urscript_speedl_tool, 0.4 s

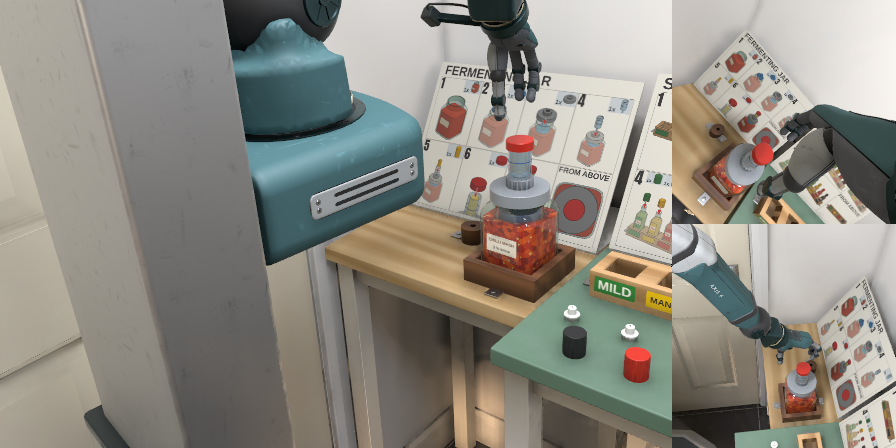R 229 327 1060, 1 100 0, 59 -1 81, 76, tips 15 1 125, 24 92 125, 6 92 126. Base. Camera 635, -4 43 90, 99 10 0

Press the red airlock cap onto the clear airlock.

speedl(in_tool([0.000, -0.040, -0.056, 0.00, 0.00, 0.01]), a=5)
rq_move(53)
set_thumb([0.000, 0.000, 0.000])
set_index([0.000, 0.000, 0.000])
set_middle([0.000, 0.000, 0.000])
set_base([0.000, 0.000, 0.000])
